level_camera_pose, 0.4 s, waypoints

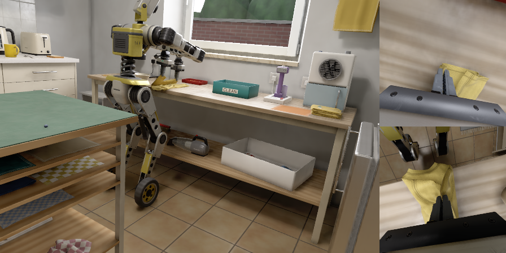R -191 244 2193, -11 99 7, -84 -13 53, 3. L -89 293 2412, -5 100 3, 85 5 -53, 3. Base. Camera 1121, 2 28 96, 100 -8 0
R452561798489599507416487553003 L478573853495600503585505447003 B500500500

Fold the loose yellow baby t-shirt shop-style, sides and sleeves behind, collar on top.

R462568792489599507416487553000 L481576851487599508584515447000
